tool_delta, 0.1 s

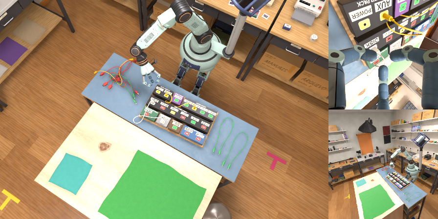R -42 1471 791, 40 74 -54, 25 -65 -72, 24, tips 0 -20 133, 18 10 132, -17 10 132. Base. Camera 1626, 2 92 38, 100 -2 0

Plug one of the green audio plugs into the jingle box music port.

R480489491500493517500t500500500i500500500m500500501 B500500500
